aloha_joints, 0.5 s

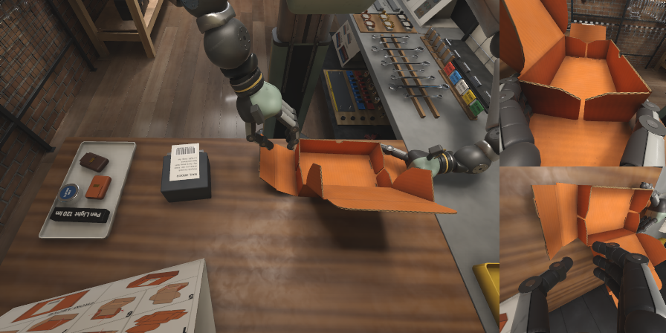R joints 117 62 -122 125 -47 7 65, 489 -178 184, 20 45 -87, -2 89 45, 30, tips 0 -24 145, 23 23 146, 0 23 147, -23 23 147. L joints 41 48 -63 77 -51 48 107, 498 124 39, -5 -97 -25, -100 6 0, 126, tips 0 85 138, 23 -87 140, 0 -84 139, -23 -83 141. Torso joints 786. Base. Camera 814 -270 612, -52 4 -86, 6 100 2
[0.712, 0.840, -1.106, 1.335, -0.884, 0.833, 1.862, 1.00, 0.000, 0.085, 0.138, 0.023, -0.087, 0.140, 0.000, -0.084, 0.139, -0.023, -0.083, 0.141, 2.035, 1.080, -2.135, 2.176, -0.813, 0.125, 1.129, 0.23, 0.000, -0.024, 0.145, 0.023, 0.023, 0.146, 0.000, 0.023, 0.147, -0.023, 0.023, 0.147, 0.786, 0.000, 0.000, 0.000]

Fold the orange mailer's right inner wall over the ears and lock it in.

[0.716, 0.835, -1.111, 1.326, -0.889, 0.836, 1.862, 1.00, 0.000, 0.064, 0.147, 0.023, -0.081, 0.143, 0.000, -0.074, 0.144, -0.023, -0.059, 0.149, 1.793, 1.325, -2.138, 1.916, -0.662, 0.430, 0.686, 0.24, 0.000, -0.024, 0.145, 0.023, 0.023, 0.147, 0.000, 0.023, 0.147, -0.023, 0.023, 0.147, 0.787, 0.000, 0.000, 0.000]
